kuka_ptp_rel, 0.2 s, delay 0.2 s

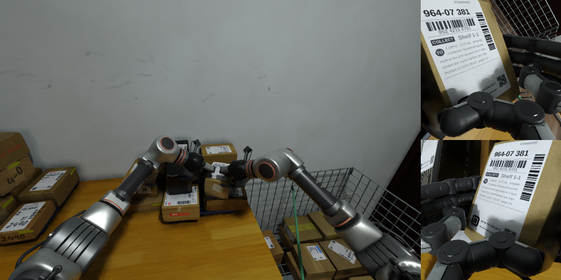R joints 45 35 -32 97 -123 61 -46, 692 -142 196, 65 51 -56, 8 -79 -61, 34, tips 0 25 98, 23 76 146, 0 76 146, -23 76 146. L joints 64 -1 -40 44 -97 72 -107, 700 -124 193, 4 -81 -58, -66 -46 59, 34, tips 0 -24 98, 23 -76 146, 0 -76 146, -23 -76 146. Torso joints 626. Base. Camera 140 -13 635, 88 -14 -46, -15 -99 0

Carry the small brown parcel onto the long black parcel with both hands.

R: PTP_REL {A1 0.05, A2 -0.12, A3 -0.06, A4 -0.16, A5 -0.04, A6 -0.05, A7 -0.04}
R: GRIP(21.3)
L: PTP_REL {A1 0.06, A2 -0.26, A3 0.24, A4 -0.81, A5 0.49, A6 0.19, A7 -0.73}
L: GRIP(22.0)
SET_base({forward 0.0, left -0.3, turn_left -0.01})
